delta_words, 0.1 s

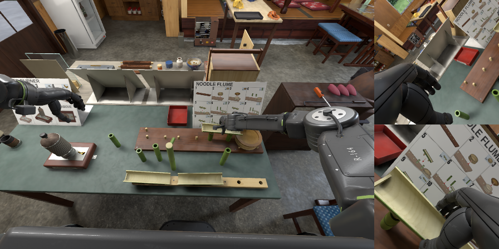R 192 655 469, 2 100 -1, 2 1 100, 50, tips 13 10 104, 18 72 105, 3 72 105, -11 73 102, -23 68 92. L -360 353 312, 0 100 0, -35 0 -94, 41, tips 12 -13 105, 18 -67 105, 3 -67 105, -11 -67 102, -23 -69 92. Base. Camera 769, 0 80 60, 100 0 0

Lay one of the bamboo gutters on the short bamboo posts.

R up 8 open 2t500500500i500501500m500501500r500501500l500502500 L left 8 down 48 away 21 ccw 5 open 17t500509500i500492500m500492500r500492500l501495500
